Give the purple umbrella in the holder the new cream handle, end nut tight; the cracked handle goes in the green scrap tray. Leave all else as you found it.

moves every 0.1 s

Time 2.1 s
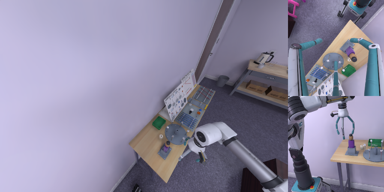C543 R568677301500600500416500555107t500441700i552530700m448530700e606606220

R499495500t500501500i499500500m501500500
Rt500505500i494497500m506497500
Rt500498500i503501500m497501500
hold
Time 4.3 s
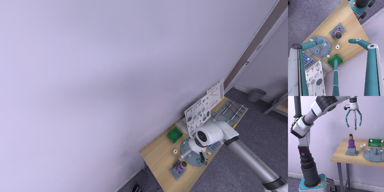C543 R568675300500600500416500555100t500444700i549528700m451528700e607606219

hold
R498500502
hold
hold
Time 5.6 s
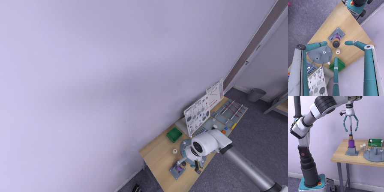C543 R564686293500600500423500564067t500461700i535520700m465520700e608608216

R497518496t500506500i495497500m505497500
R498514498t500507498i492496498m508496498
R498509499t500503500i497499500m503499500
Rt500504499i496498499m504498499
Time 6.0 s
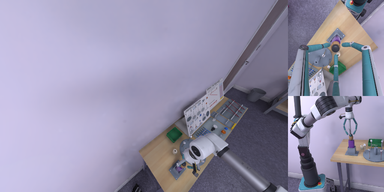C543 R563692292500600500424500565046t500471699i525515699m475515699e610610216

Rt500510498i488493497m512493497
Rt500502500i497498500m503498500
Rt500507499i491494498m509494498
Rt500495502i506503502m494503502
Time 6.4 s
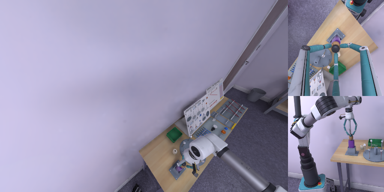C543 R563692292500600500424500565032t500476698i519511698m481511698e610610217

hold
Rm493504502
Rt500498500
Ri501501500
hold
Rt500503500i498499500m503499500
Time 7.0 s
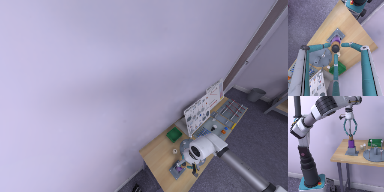C543 R563692292500600500424500565044t500472700i524514699m476514700e610610217

Rt500509500i492496500m508496500
Rt500501500i499499500m502499500
Rt500506499i492495498m508495498
Rt500503500i498499500m502499500
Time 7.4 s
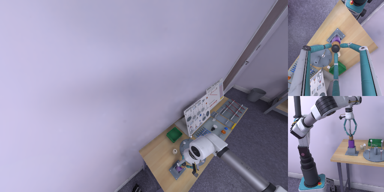C543 R563692292500600500424500565032t500477699i519511699m482511699e609610217

Rt500505500i497498500m504498500
Rt500499500i498499501m499501501
Rt500505498i494497498m506496498
Rt500508497i490495496m510493496
Rt500509498i490494496m512493496
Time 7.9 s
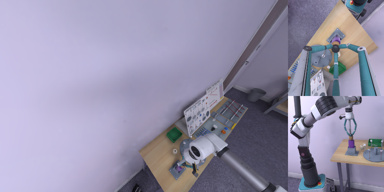C543 R563692292500600500424500565024t500481699i515509698m484509699e609610217

Rt500510497i488493496m513492495
Rt500512497i486492495m516491494
Rt500512496
Ri485491494m516491494
Rt500512496m517490493
Ri484490494
R498499500500498500500t500513496m518489493
R498499500500489500500i483490493
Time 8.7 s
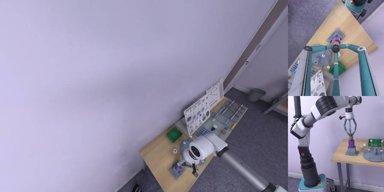C543 R563692292500600500423500564022t500482698i514509698m485509699e610610217

R499499500500477500500m519489493
R499499500500461500500t500514496i482489493e505510502
R498499499500448500500t500514495m520489492
R498499499500441500500t500515495i482488492m521489492
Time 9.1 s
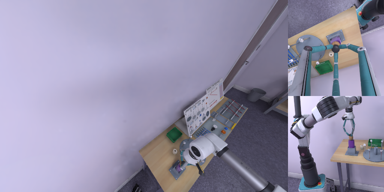C543 R563692292500600500402500518022t500482698i514509698m485509699e611613217

R498499500500438500500
R498499500500438500500i481488492m522489491e507515503
R498499500500437500500t500516494i479488491m523488490
R498499500500437500500m522488491
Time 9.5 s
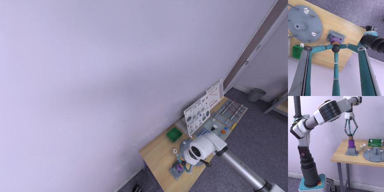C543 R563693292500600500417500444022t500482698i514508698m486509698e614618219

R498499500500437500500e506514502
R498499500501438500500
R498499500501438500500
R498499500500438500500
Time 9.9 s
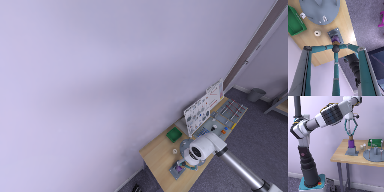C543 R563692292499600500480500402022t500482698i514509698m486509699e615623220

R498499500500437500500e505512501
R498499500500437500500
R498499500501438500500
R498499500500438500500
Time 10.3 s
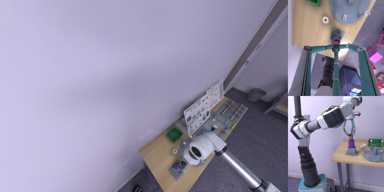C543 R563692292499600500555500416022t500483698i514509698m486510699e616627221

R498499500500438500500e504511502
R498499500500437500500
R498499499500437500500
R498499499500437500500
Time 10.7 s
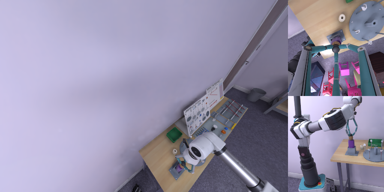C543 R563692292500600499598500480022t500483698i514509698m486509699e617631223

R498499500500438500500e504512500
R498499500500438500500
R498499500500438501500
R498499500500437501500e503512501
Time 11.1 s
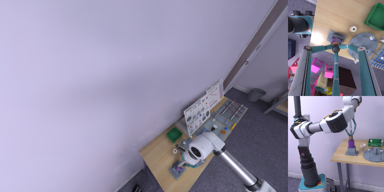C543 R563692292500600500584500554022t500483698i514509698m486509699e618635225

R499499500500437500500
R499499500500438500500e502508500
R498499500500438500500
R498499500500438500500
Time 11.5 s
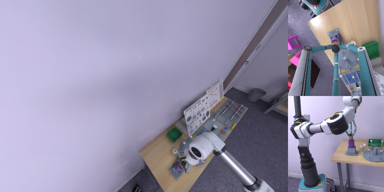C543 R563692292500600500522500598022t500483698i514509698m486509699e618638225

R498499499500441500500
R498499500500459500500
hold
R499499500500494500500
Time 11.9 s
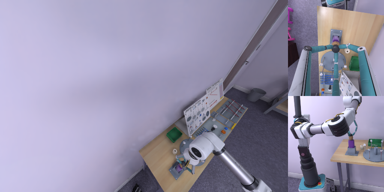C543 R563692292500600500477500597022t500482698i514509698m486509699e618641226

hold
hold
R498499500500501499500t500512497i484490494m518491494
R498499500499503499500t500504499i494497498m506497498
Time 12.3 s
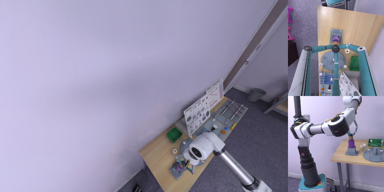C543 R563692292500600500477500597022t500482698i514508698m485509699e619641226

R498499500499507500500t500499500i500501500m499500500e501498497
R499499500500514500500t500499500i501501500m499500500
R499499499500531500500t500499500i501501500m499501500
R498499499500546500500t500499500i501501500m498501500
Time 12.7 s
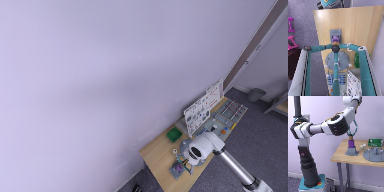C543 R563692292500600500502500600027t500480698i516510699m483511699e618639226

R498499499500557500500i501501500e501494494
R498499500500561500500
R499499500500563500500e499490495
R499499500500563500500t500501500
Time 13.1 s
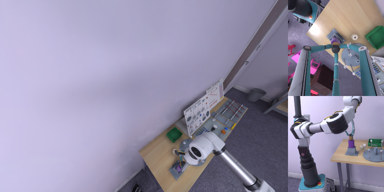C543 R563692292500600499570501571029t500479698i517510699m482512699e618636225

R499499499500563500500
R498498499500563499500e500493495
R499499500500563499500
R498498500500563499500e499489494
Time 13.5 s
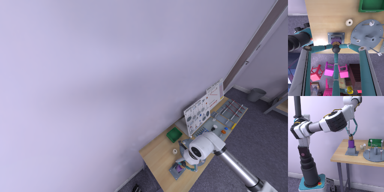C543 R563692292500600499600500501028t500480698i517510699m482512699e617633223

R498499500500563500500t500498500i502501500m498501500
R499498499500563500500i503501500
R499499500501563500500e499492493
R499499500500563500500t500498501i502501501
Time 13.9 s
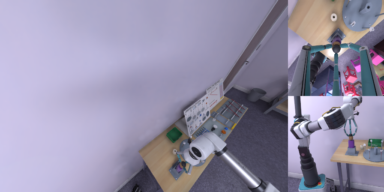C543 R563692292500600500571500430033t500478698i520511699m480512699e617629222

R498499499500563500500t500498501m499500500
R498499500500563500500t500498501e498488493
R499499500500562499500
R499498499500562499500
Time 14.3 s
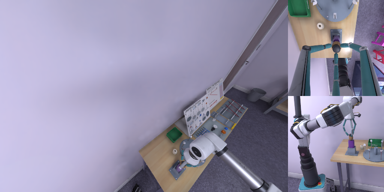C543 R563692292500600500501500400036t500476699i521512700m479512699e616624220

R498499499500563500500
R498500500500563500500e498490494
R498499500500563500500
R498498500500563500500
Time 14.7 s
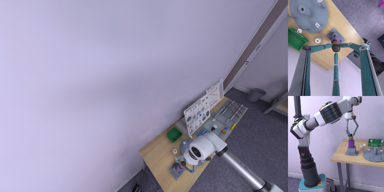C543 R563692292500600500430500429036t500476699i521512700m479512699e614620219

R499499500500563500500e495487495
R499499499500563500500
R499499499500563500500
R498499499500559500500
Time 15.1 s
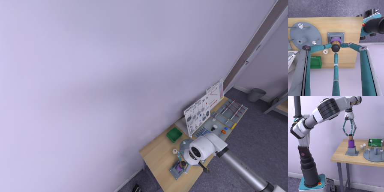C543 R563692292500600501400500500036t500476699i521512700m479512699e612615218

R499499500500541500500
hold
hold
hold
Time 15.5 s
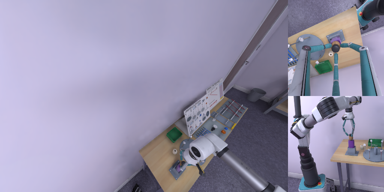C543 R563692292500600501403500526036t500476699i521512700m479512699e611613217

hold
R498499500500499500500t500505500i495497500m503498500
R498499500500497500500
R498499500500496500500t500505500i495497500m503498500
R499499500500495500500t500499500i497498500m503498500
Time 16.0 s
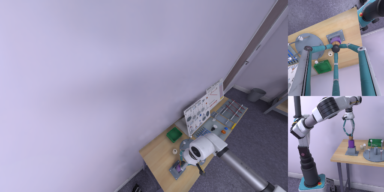C543 R563692292500600501403500522027t500481700i516510700m482510699e611614217

R499499500500493500500t500499500i499500500m503498501
R499499499500488500500t500503499i497498499m502499500
R498499499500475499500t500509497i490494496m507496497e503505500
R498499499500460499500t500511497i487492495m511494495
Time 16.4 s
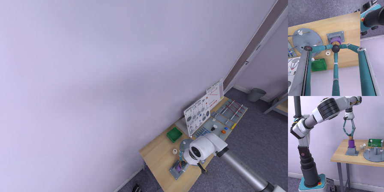C543 R563692292500600501400500507024t500481699i515509699m484509699e612615217

R498499500500447500500t500512497i485490495m514492495
R498498500500441500500t500514496i484489494m516492494e507514501
R499498500500438500500m516492494
R498498500500437500500t500514495i482488492m518491493
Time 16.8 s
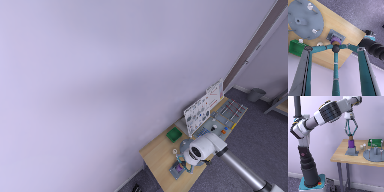C543 R563692292500600500425500434023t500482699i514509699m484509699e614619219

R498498500500436500500t500516495i479487491m520489492e506514502
R498498500500436500500t500518494i477485490m522488491
R498498500500437500500i477485489m523488490
R498499500500437500500
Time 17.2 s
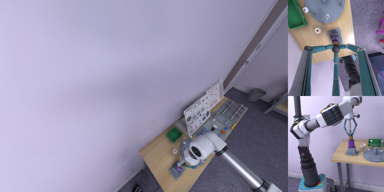C543 R563692292499600500494500400022t500483699i514509699m485509699e615624220

R498499500501437500500e505512500
R498498500501436500500
R498498500500436500500
R498498500500436500500
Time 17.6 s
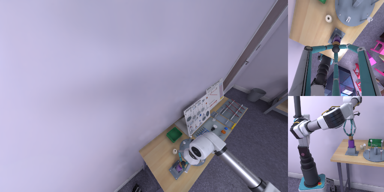C543 R563692292500600500567500426022t500483699i514509699m485509699e616628222

R498498500500437500500e504513501
R498498499500437500500
R499498499500437500500e503511501
R498498500500436500500
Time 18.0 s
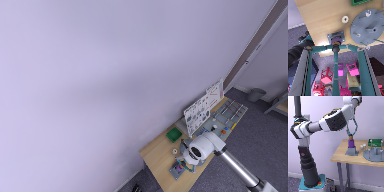C543 R563692292500600500600500496022t500483699i514509699m485509699e617632223

R498499500500436500500
R498499500500436500500e503511501
R499499500500437500500
R499498500500437500500
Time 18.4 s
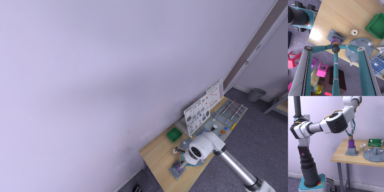C543 R563693292500600500579500561022t500483699i513509699m485509699e618636225

R498498500500437500500e503510500
R498498500500437500500i477485490m524489491
R498498500500436500500
R498499500500440500500e501509502
